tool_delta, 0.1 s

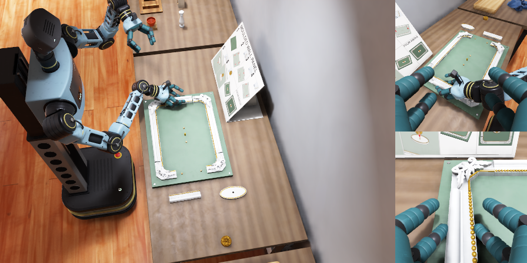R -78 1430 1084, 83 54 14, 17 0 -99, 50, tips 19 -33 131, 19 33 131, -19 23 133, -19 -23 132. L -227 1138 1157, 54 53 -66, -77 0 -64, 63, tips 19 40 131, 19 -39 131, -19 -39 131, -19 39 131. Base. Camera 1486, 1 85 53, 100 -1 0

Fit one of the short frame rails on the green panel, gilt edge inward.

R508500495500500500499t500500500i500500500m500481494r500519494 L500500500500500500499t500500500i500500500m500500500r500501500 B500500500
